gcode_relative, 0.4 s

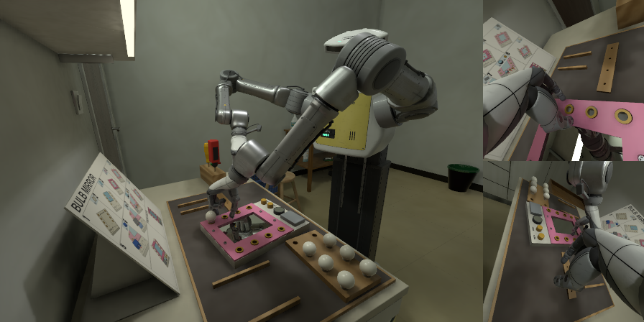R 468 -220 120, 0 0 -100, 69 72 0, 17, tips 15 27 135, 16 74 135, 7 47 80, -11 44 71. L 653 -99 55, 0 0 -100, -52 86 0, 23, tips 14 -24 134, 17 -79 136, 7 -47 80, -11 -43 71. Base. Camera 1000 444 426, -59 -75 -29, -77 63 -5

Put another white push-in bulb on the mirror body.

T1 G91 G1 X-0.4 Y-0.2 Z0.1 A0.0 B0.0 C0.0 S17.4
T2 G91 G1 X10.1 Y-21.4 Z37.9 A-4.0 B-2.5 C0.2 S22.8
T2 M100 (index) -0.9 1.1 0.0
